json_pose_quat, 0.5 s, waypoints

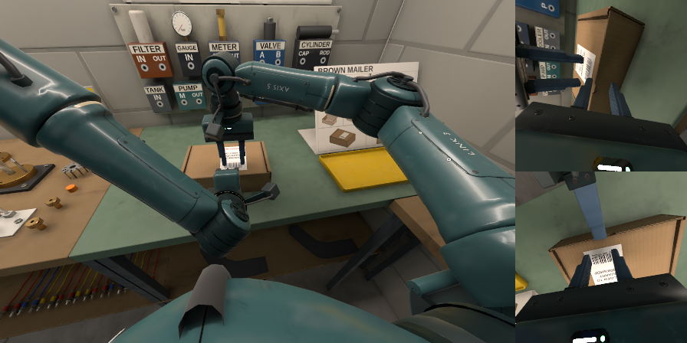R 480 -33 106, 0 -1 -100, 12 99 -1, 37. L 428 -20 74, 88 -10 -47, -46 5 -89, 32. Base. Head -13 42. Camera 111 -18 395, 72 -16 -67, -22 -98 0
{"right": {"position": [0.480, -0.033, 0.106], "rotation": [0.000, -0.062, -0.998, 0.004], "gripper": 0.037}, "left": {"position": [0.428, -0.020, 0.074], "rotation": [0.344, -0.569, 0.639, -0.387], "gripper": 0.032}, "base": [0.000, 0.000, 0.000], "head": [-0.219, 0.740]}

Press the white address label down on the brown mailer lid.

{"right": {"position": [0.473, -0.100, 0.149], "rotation": [-0.001, -0.064, -0.998, 0.003], "gripper": 0.040}, "left": {"position": [0.448, 0.053, 0.132], "rotation": [0.220, -0.626, 0.707, -0.245], "gripper": 0.040}}
